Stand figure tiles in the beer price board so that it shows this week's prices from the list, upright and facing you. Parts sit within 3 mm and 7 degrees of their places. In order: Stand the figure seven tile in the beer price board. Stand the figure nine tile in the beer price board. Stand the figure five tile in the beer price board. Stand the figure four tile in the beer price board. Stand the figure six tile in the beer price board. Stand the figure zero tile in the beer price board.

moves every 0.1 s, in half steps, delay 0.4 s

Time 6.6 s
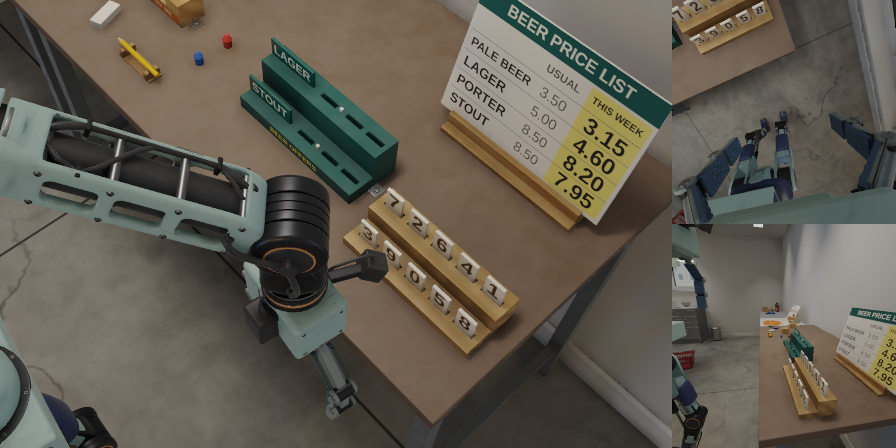C558 R491711337500600500558500418138e410611337

hold
B504499502
B515497506
B529495511
B542493516
B552492521
B557491523
B558490523
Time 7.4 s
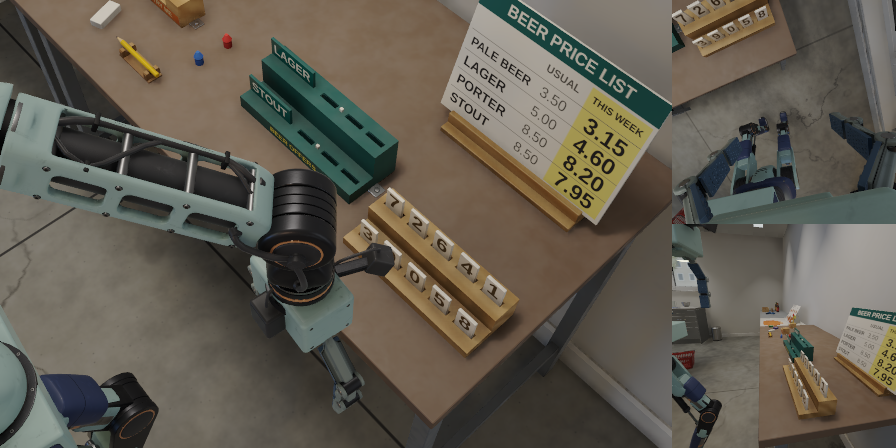C558 R494711340500600500559500419138e412611338

B553491521
B545493518
B535494514
B521496508
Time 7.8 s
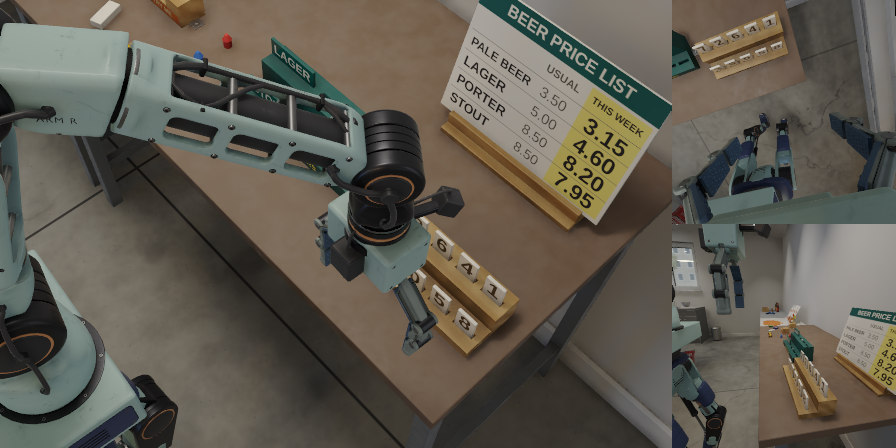C558 R515711357500600500564500423138e430611349

hold
hold
hold
hold
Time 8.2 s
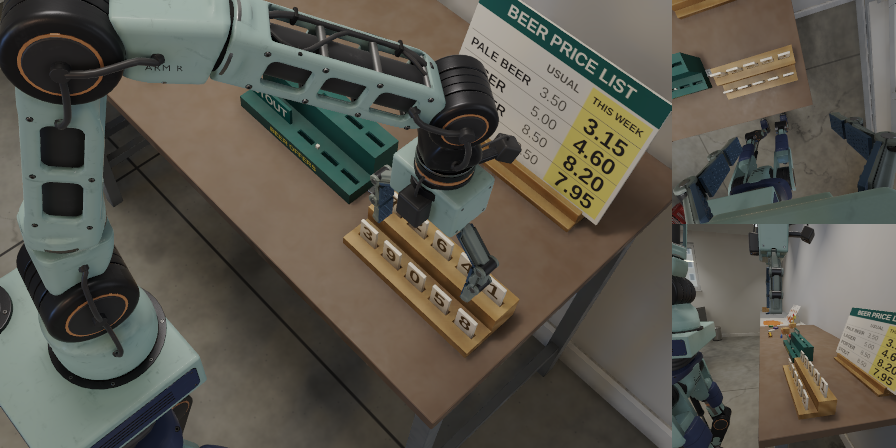C558 R530712373499600500568500426138e448611361

hold
hold
R499504516500486500460
R498510536500472500460
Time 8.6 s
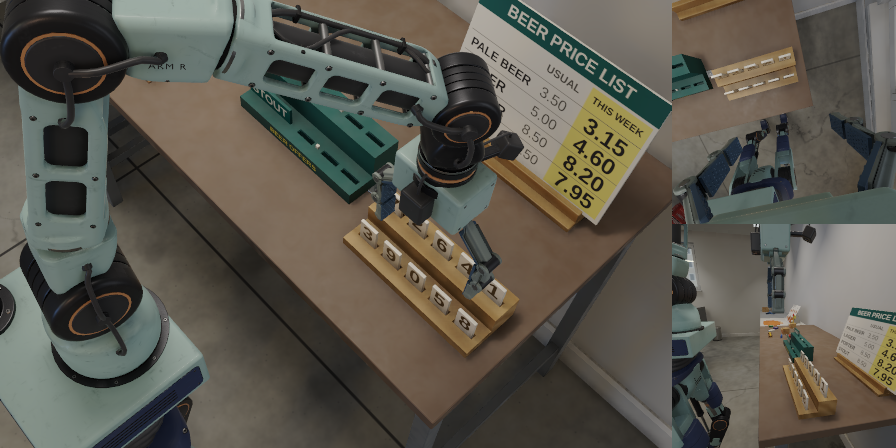C558 R530711372500600500568500426138e449611362

R496516558500456500460
R494520573500442500460
R493526591500434500460
R493530607500430500460
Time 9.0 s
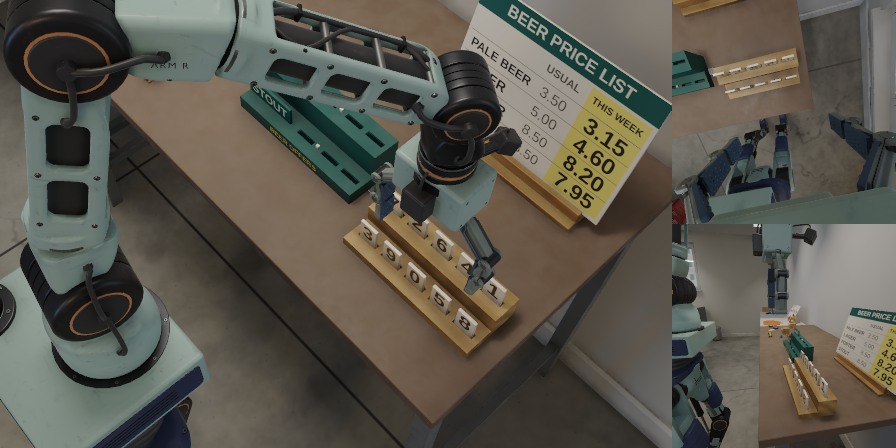C558 R530712375500600500573500431133e449611362

R492536614500430500460
R492542611501432499460
R493552607503430500463
R491562602503430500500
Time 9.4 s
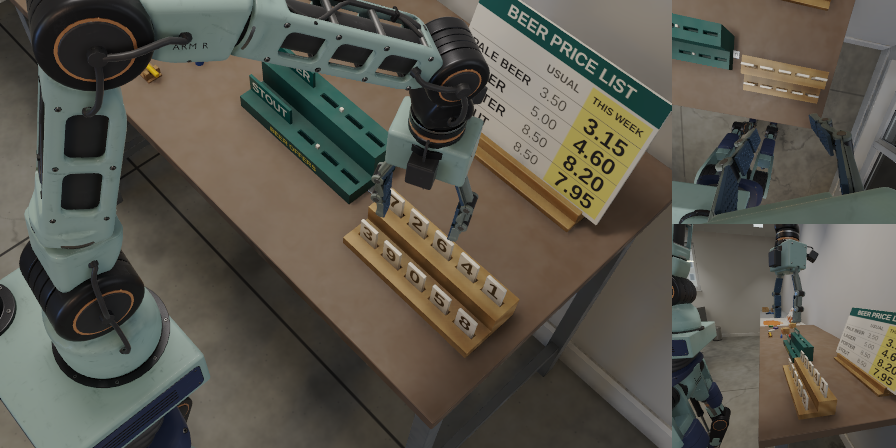C558 R529717392500600500595500470079e452612367

R495574587501432499500
R495584568501436499500
R496584540501450499500
R498578517501462499500
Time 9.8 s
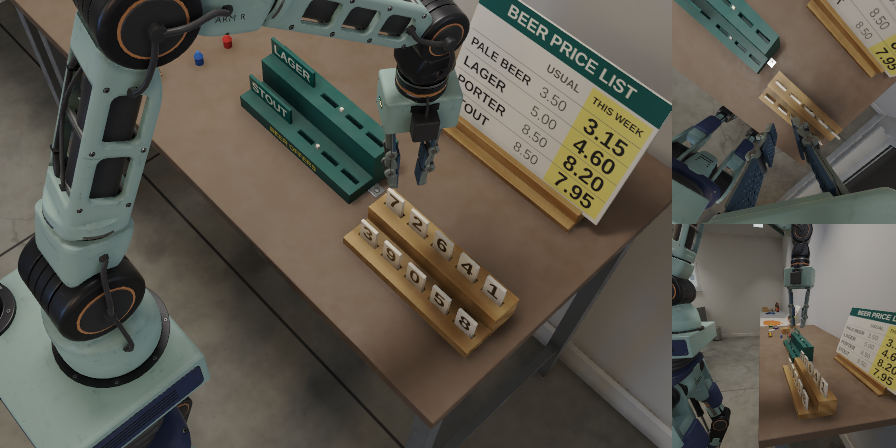C558 R527727416499600499598501522022e459616376

R500558503503478500500
R501538499503490500500
R500518497500496500500
hold
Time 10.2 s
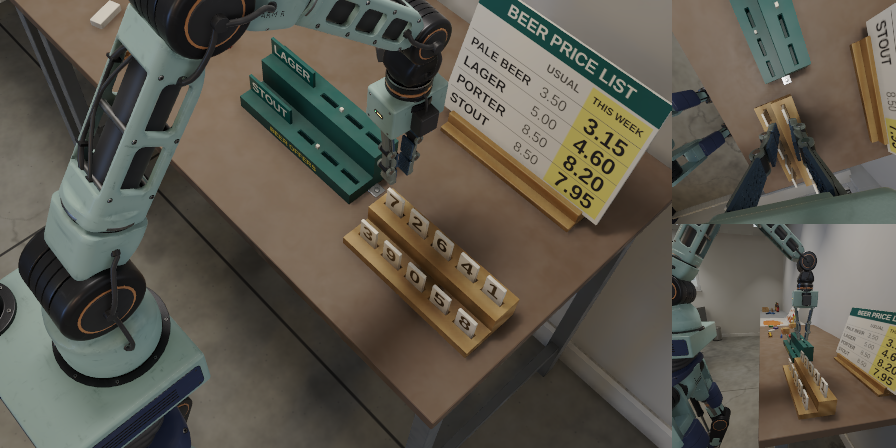C558 R525745429500600499579501561020e468623386

R500500500
hold
R500502500
R503510500
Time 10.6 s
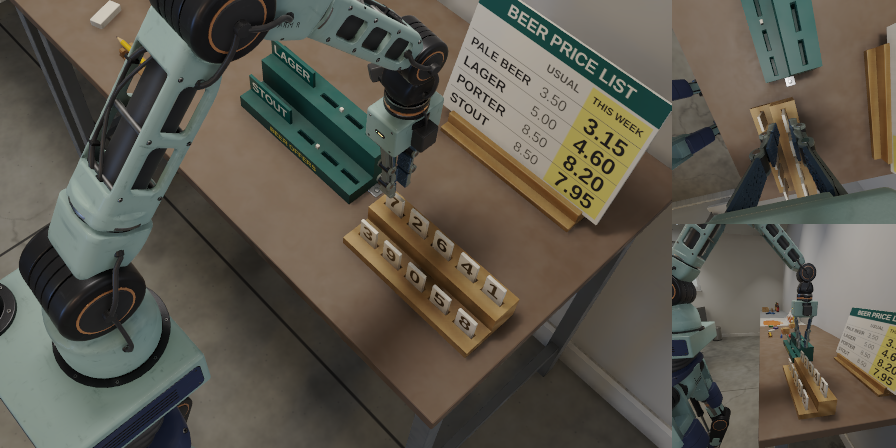C558 R525752429500600500574500568020e472626388

R504522498
R506530497
R504532498501502499500
R503526500
R500518500500500500500
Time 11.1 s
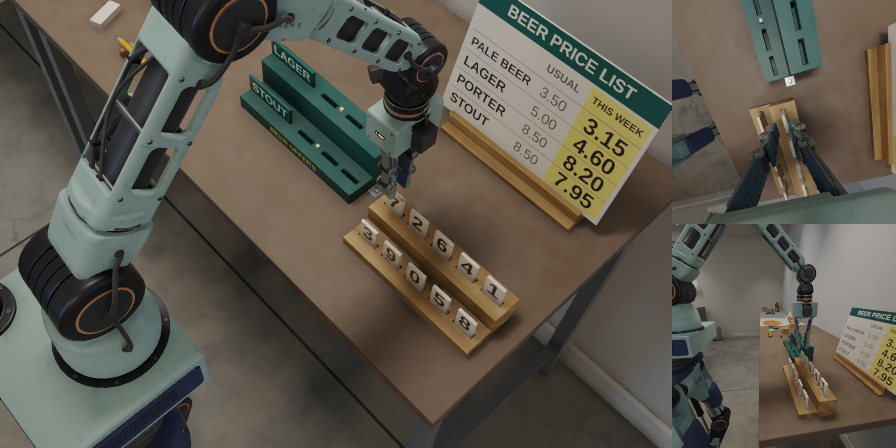C558 R526754429500600500574500567020e473627388

hold
R500502500
R500500500500500500480
hold
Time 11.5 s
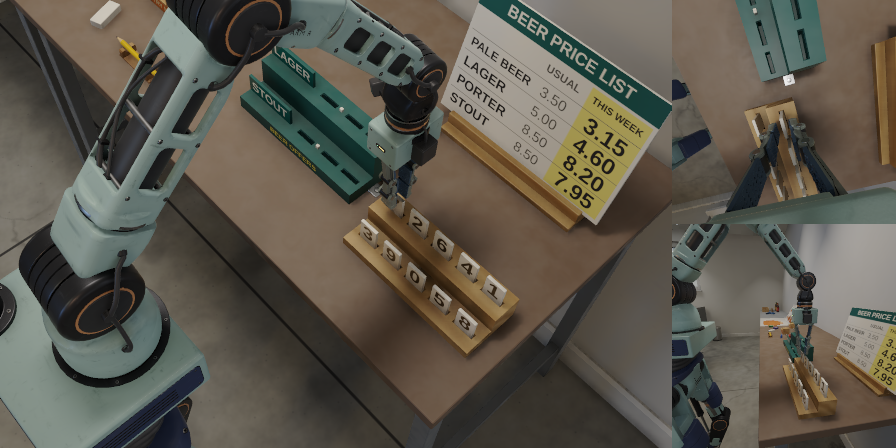C558 R526760429500600500574500567020e476629390

hold
hold
hold
hold
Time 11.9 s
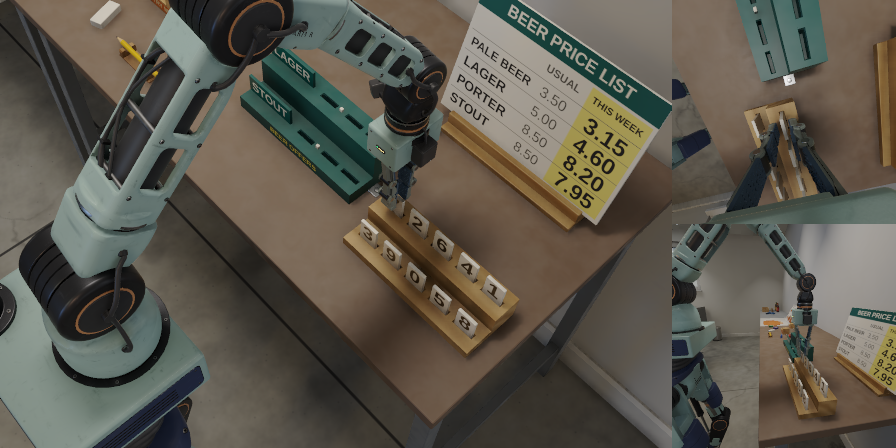C558 R526760429500600500574500567016e476630390

R500496500
R500478500
R497458503
R485446516
R471448536
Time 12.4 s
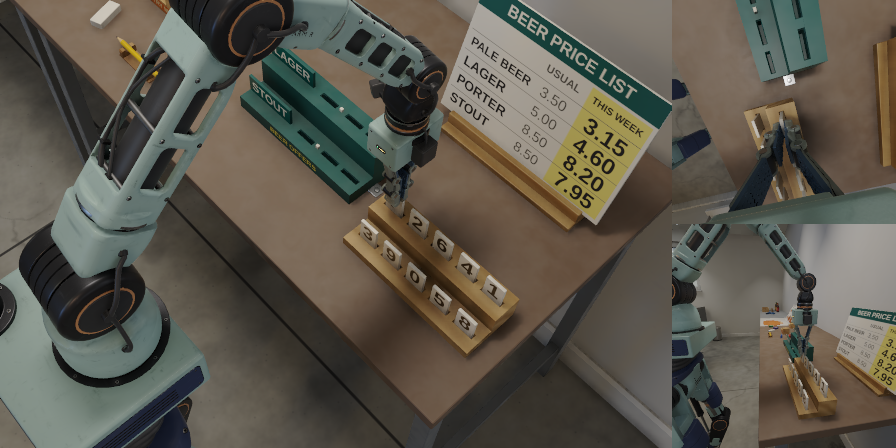C558 R526760429500600500574500567005e476630390

R452468556e463488518
R439490571
R436506577
R436512577
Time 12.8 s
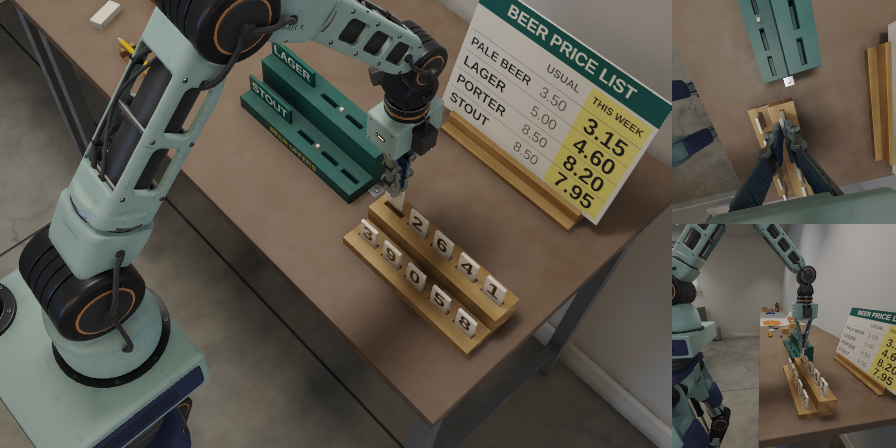C558 R525753430500600500574500567005e473626388

R435514576
R435514576
R433518577
R439520574
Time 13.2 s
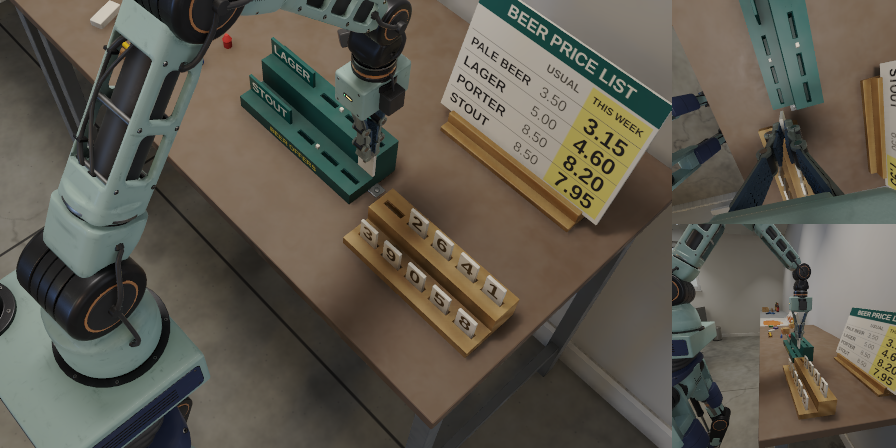C558 R513749444500600500574500567005e466626394

R448528561
R460534547
R477534528
R491528510
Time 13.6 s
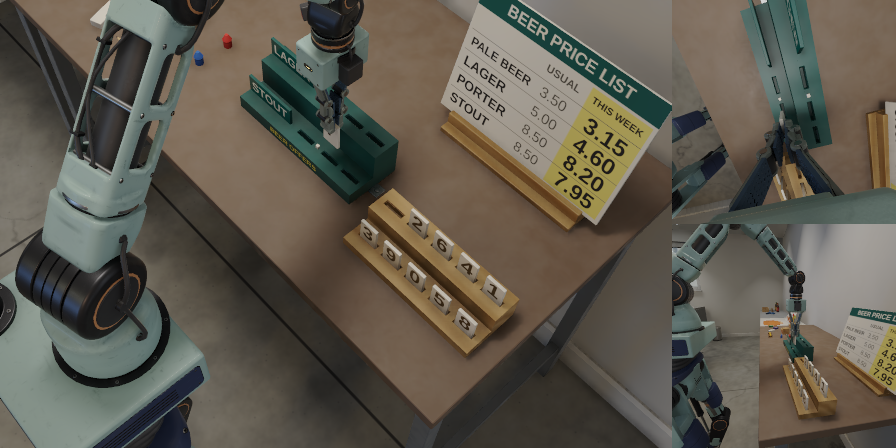C558 R498752461500600499574500567005e461629402

R499516501
hold
R500500500
hold
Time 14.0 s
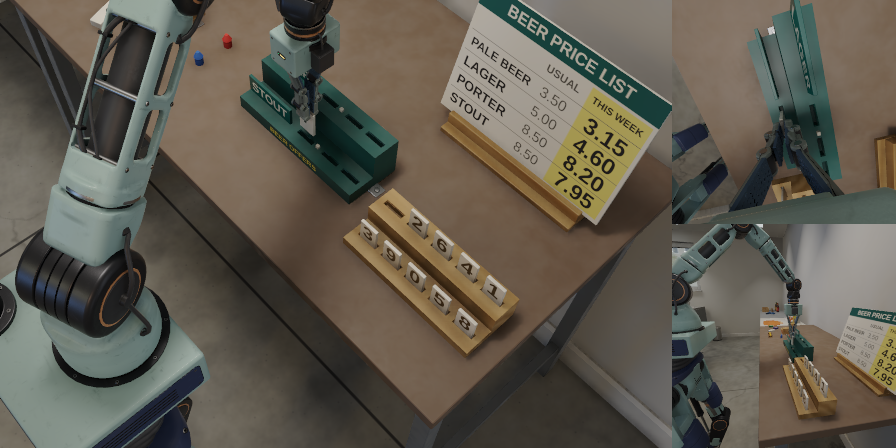C558 R489759471500600499574500567005e459634410

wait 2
R500506500
R500514497
R500522497
R500524500
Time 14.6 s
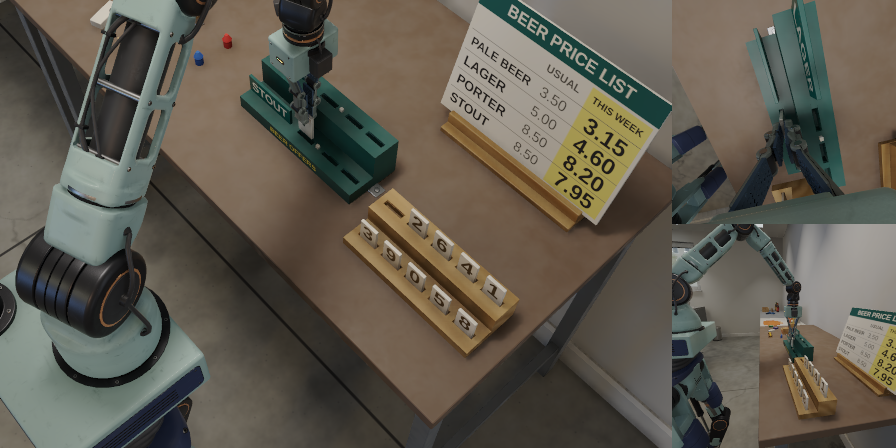C558 R489761471500600500574500567005e460635411

R500524500
R500518500
R500510500
hold
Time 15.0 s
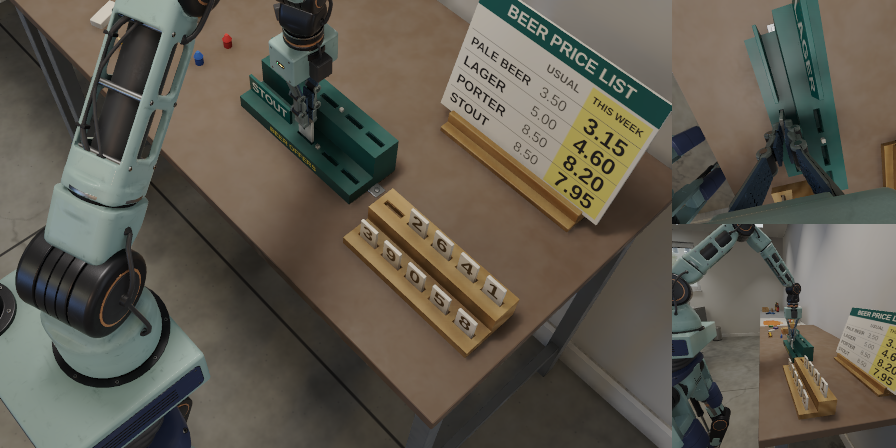C558 R489764471500600500574500567005e460636412

hold
R500500500500500500510
R500500500500500500507
hold
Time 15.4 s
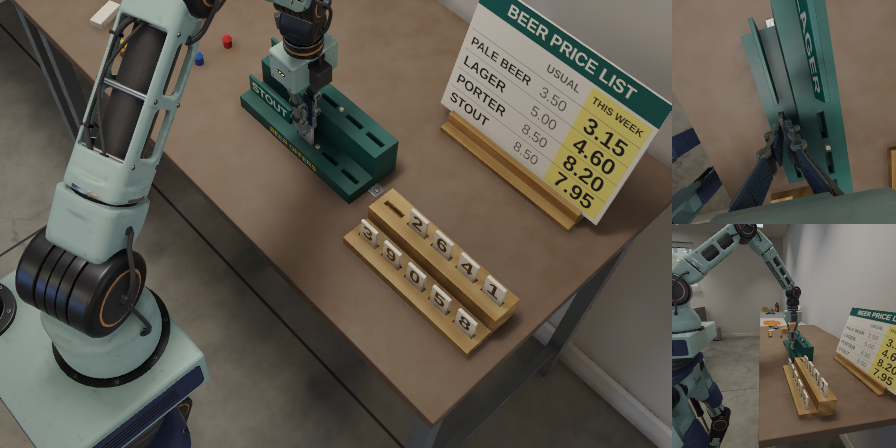C558 R489768471500600500574500567005e461638414

hold
R500498500
R500480500
R501458496e484478485
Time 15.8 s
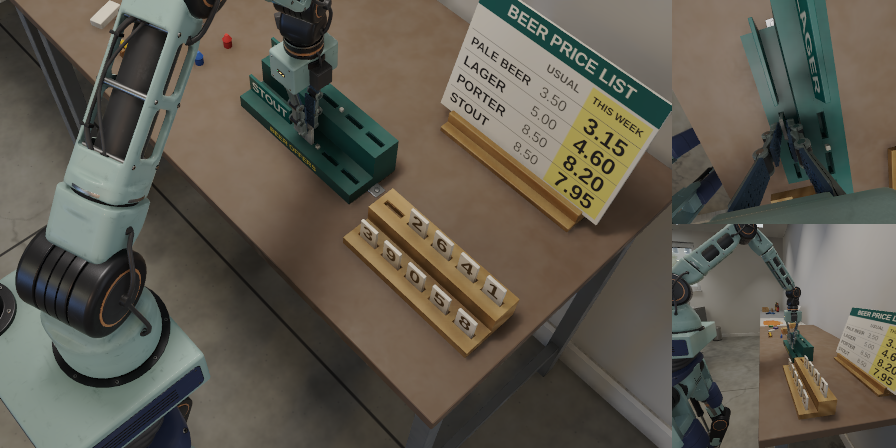C558 R489768471500600500574500567013e461638414

R510442480
R522442461
R539460436
R548478417499500501507
R551494411
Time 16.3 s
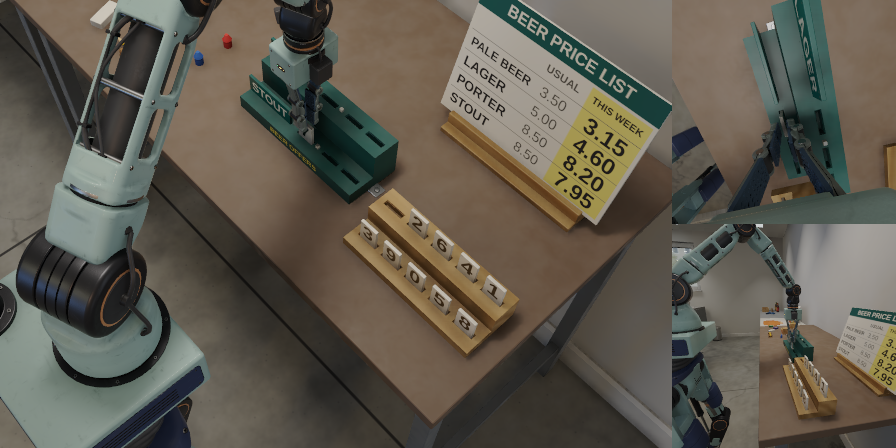C558 R489763471500600500574500567013e460636412

R552500409
R552502407
R552502409
R553502408
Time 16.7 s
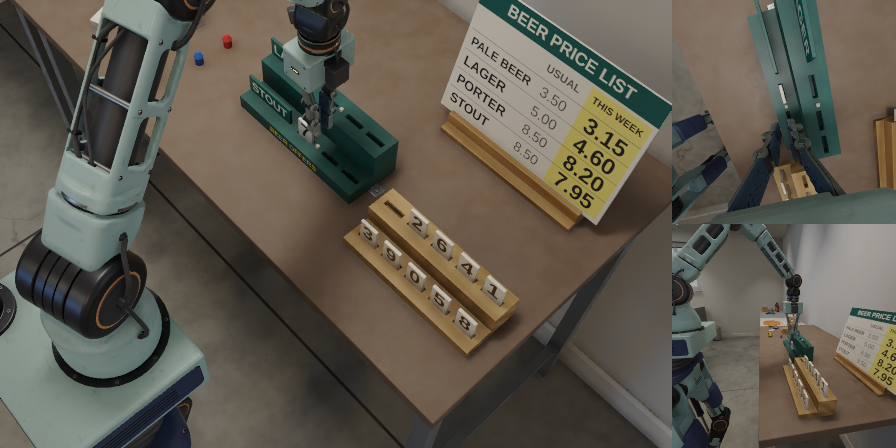C558 R497754458500600500574500567013e461628401

R552504409
R552504407
R550508408
R543518423
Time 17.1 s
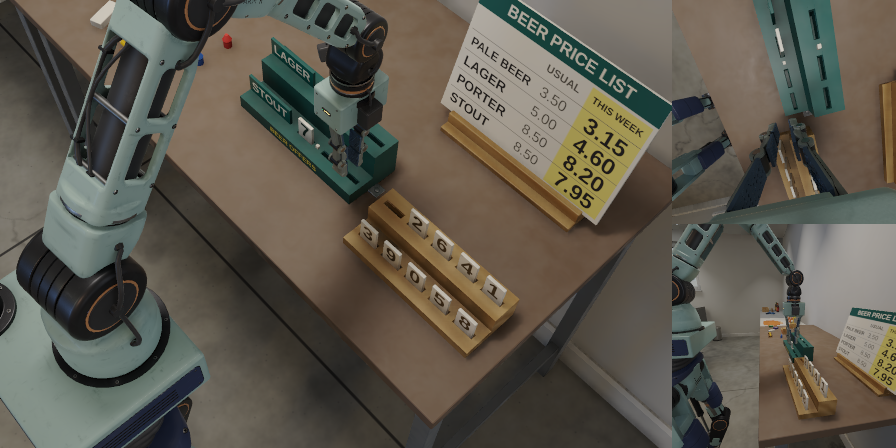C558 R508754438499600500574500567020e465624391

R534528442
R521530465e519512503
R509528484
R500518497
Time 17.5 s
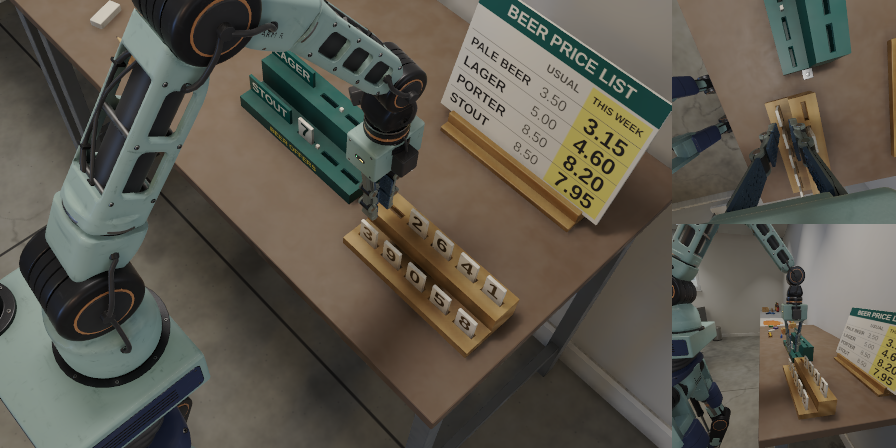C558 R520755418499600500574500567020e470623383

R500506500
hold
hold
R501508501
